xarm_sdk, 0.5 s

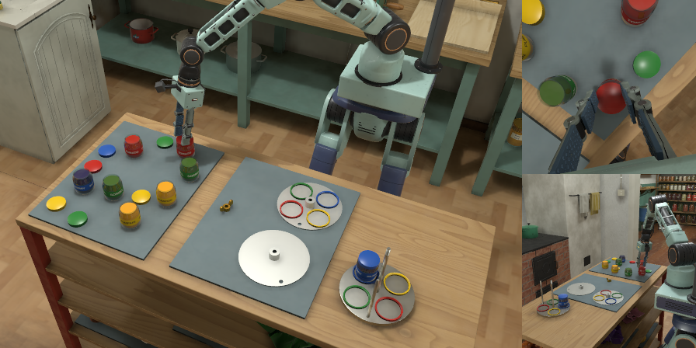R 427 -488 895, 14 -11 -98, -58 -82 0, 41. Base. Camera 1589 257 1999, -68 -28 -68, -41 91 3
arm.set_servo_cartesian([427.0, -487.9, 894.8, 179.8, -10.4, -35.1])
arm.set_gripper_position(252)
base.move(0.0, 0.0, 0.0)

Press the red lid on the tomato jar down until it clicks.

arm.set_servo_cartesian([427.6, -487.1, 898.0, 179.7, -10.0, -35.1])
arm.set_gripper_position(407)
base.move(0.0, -0.1, 0.0)
